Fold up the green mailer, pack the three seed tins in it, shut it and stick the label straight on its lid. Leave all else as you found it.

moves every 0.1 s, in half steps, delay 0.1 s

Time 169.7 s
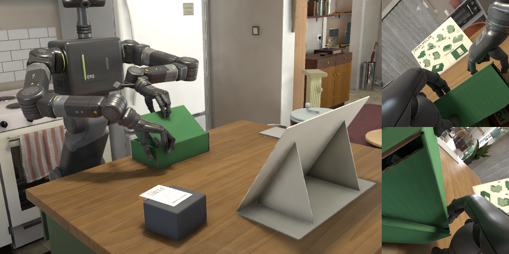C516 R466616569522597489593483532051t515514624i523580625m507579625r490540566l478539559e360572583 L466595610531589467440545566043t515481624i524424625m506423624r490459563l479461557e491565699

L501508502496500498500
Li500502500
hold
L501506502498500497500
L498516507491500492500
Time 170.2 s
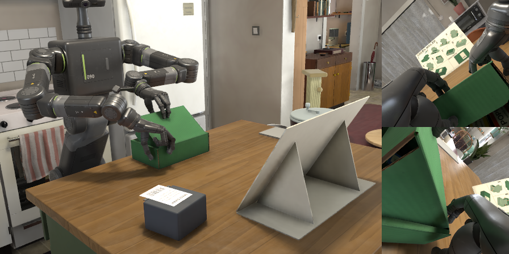C516 R467616569522597489593483532051t515514624i524580625m507579625r490540566l478539559e360572583 L466596610534587464441550564041t515480623i524424625m506423624r490459563l479461557e491566700

L492530513486500488500
L491536514483500485500t501496500i499504499m500503500e494522502
L492536513485500487500t501497500i500503500m500502500e493518500
L494524509500500500500t500499500i500501500m500501500
L498510507518500517500t500501500i500499500m500498500
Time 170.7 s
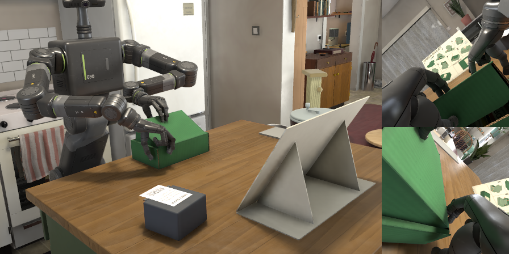C516 R466616569522597489593483532051t515514624i524580625m507579625r490540566l478539559e360572583 L464601612542578455447562558040t515480623i524425625m506424625r490459563l479461557e490571700

L501504504527500525500t500501500i500499500m500498500
R500496503i500500501 L500504503531500527500t500498500i500501500
R496470495 L498512507531500527500t500498500i500501500e504480495
R492440486499500498500t500503500i500497500m500497500 L493520510529500525500t500501500i500498500m500498500
R480422470499508496500t500505500i500494499m500492500 L491526512522500519500t500509500i500490500m500491500r500500501l500500501
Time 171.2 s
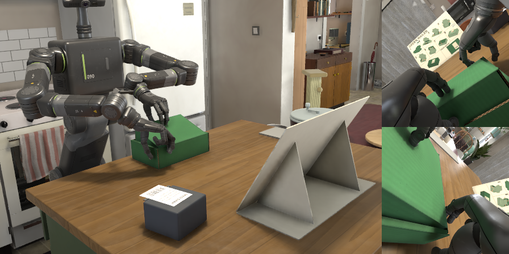C516 R466614568521597489593483532051t515514624i524580626m507579625r490540566l478539559e360570583 L463603613525593473437537569044t515481624i524423625m507421625r490459563l479461557e491568700

R469428456500516490500i500493499m500495500 L490528513514500515500t500511500i500488500m500489500r500500502l500500502
R459452446499522486500t500505500i500494500m500495500 L491528512i499489500m500489501
R452482444498526481500t500504500i500495500m500496500 L496528508502500503500t500505501i500496500m500492501
R452498444499530478500t500504500e432502496 L498528504503500500500i500501500r500501501
R453502445500530477500t501500500i500499500m499500500 L501524502i500503500
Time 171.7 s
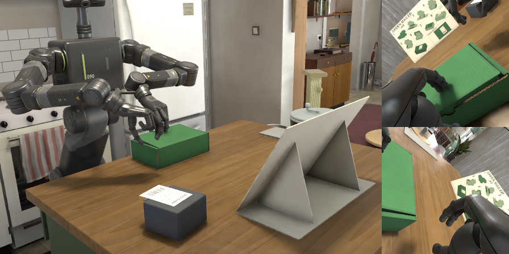C516 R458599556530594485595473517037t515520624i524572625m507572625r490540566l478539559e348566580 L460610616515598484434521572068t515492624i524410625m506409625r490459565l478461559e491571701

R454500447499530478500t501509498i499495499m500496499r500500499l501500499 L501514502t500501500m500499500
R456502448500530480500t500502500i500499500m500499500r500500501l501500500 L502504503m500500501l501500501
R457500447500530480500t500507499i499497500m500497500r500500499 L502478503m500501501
R457502447499530478500t499498501i500502501m500501501r500500501l500500501 L505448504501504502500t500499499i500504500e512464499
R456500448497530480500 L516442511501514502500t500493500i500508500m500508500e526454521
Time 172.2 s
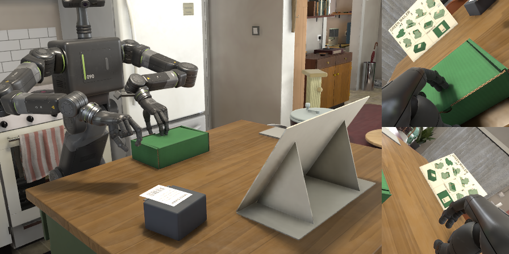C516 R446599540542587475589455491028t515526624i524568625m506569625r490540566l479539559e332568581 L460611616515598485434521572069t515494625i524412625m506408626r490460566l479461560e490571701

R455500451497530480500 L525456519501526502500t500488500i500512500m500512499
R455500451499532478500 L531476524504534502500t500488500i500512500m500512499
R457500450500530480500 L534488525504536502500t500490500i500512500m500512500
R457500447500530480500 L535494523502536503500t500491500i500512500m500512500
R456500445499530478500 L534494522501536502500t500491500i500512500m500512500
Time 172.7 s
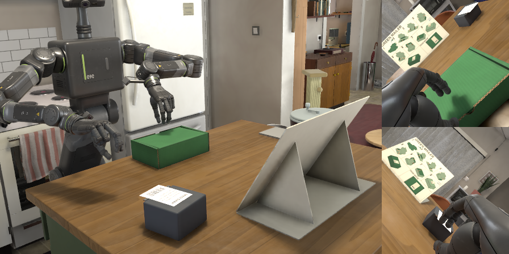C516 R435598525549578461572439468030t515524625i523569626m506569626r490540566l479539560e324576586 L467601620510598485453518586042t515481624i524427625m506422625r490460566l479461560e498563713

R455502444499532478500 L534494522503536500500t500491500i500512500m500512500
R457502447498530481500 L533494523503534500500t500490500i500505500m500512500
R463502458498524484500 L533496523502534503500t500490500i500506500m500511500e513472553
R474500469499518488500 L531496521502532503500t500496499i499504499m500502499
R485502484 L529496518501528502500t501485495i498511497m500506497r500499498l500500498
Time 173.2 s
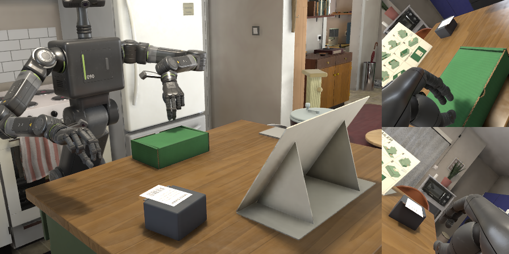C516 R423598510551569448550427453030t515524625i523569626m506569626r490540566l479539560e325592594 L475599626503599485483515597012t515468625i524441626m506440625r490460566l479461560e502558729

R496500498499504498500 L518498514503520500500t500497500i500501500m500502500r500499500l500501500
R500500503 L509500508500510500500t501491498i500503499m500506499r500500499l500500499
Lt502483493i499507497m499509496r500500498l500500498
L500502503500500500500t500502500i500499500m500499500r500500501l500500501
Lt499506502i501497501m500497502
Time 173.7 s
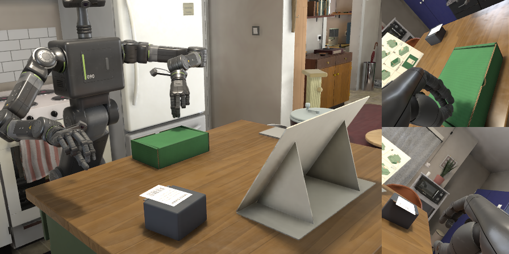C516 R421598507550567445545426450030t515524625i523569626m506569626r490540566l479539560e327595595 L480598628500599486498514599000t516456622i523447624m506447623r490460565l479461558e503555734

Ll500500502
Lt500504502
hold
R501498504
hold
hold
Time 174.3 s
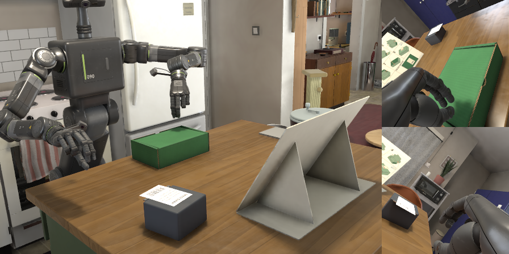C516 R422598507550567445545426450030t515524625i523569626m506569626r490540566l479539560e327595596 L480598628501599486498514599004t515463624i524444625m506444625r490459566l479461560e503555734

hold
B502497505
B508487519
B515474537
B521464550
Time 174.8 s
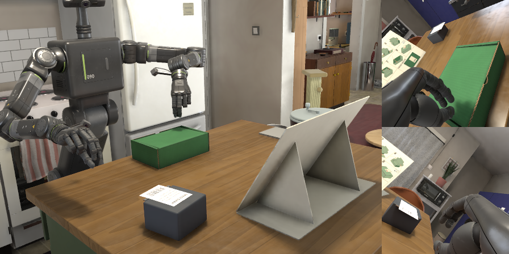C516 R428596507552567447547426453030t515524625i523569626m506569626r490540566l479539560e329595592 L482597630501599485494515599004t515463624i524444625m506444625r490459566l479461560e502555734

B523462553
B521466547
B514476534
B506490515
hold
